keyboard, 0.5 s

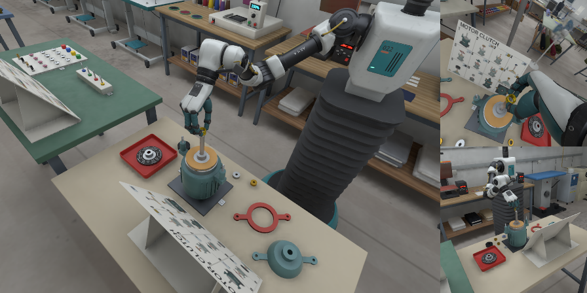R -19 461 520, 17 97 -16, -65 -1 -76, 18, tips 15 29 124, 24 62 125, 6 62 125, -10 43 57, -22 41 51. Base. Camera 770, 6 71 70, 100 -8 0

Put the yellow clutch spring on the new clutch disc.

> f71 i1 j1 x15
